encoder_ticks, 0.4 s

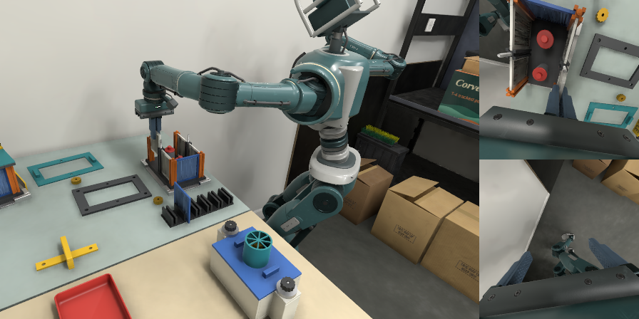R joints 89 143 -68 137 -73 104 -104, 101 -469 217, 0 0 -100, -98 -18 0, 110. L joints 106 61 -110 91 -82 84 -1, 486 366 139, 1 -1 -100, 49 87 0, 4. Torso joints 380. Base. Camera -97 1149 613, 29 -82 -49, -91 -39 11
3063,3675,1278,3607,1213,3232,866,110,3257,2741,796,3081,1114,3002,2031,4,380,0,0,2048

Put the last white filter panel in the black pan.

3063,3675,1278,3607,1213,3232,866,110,3203,2739,785,3081,1088,2943,2034,0,380,0,0,2048
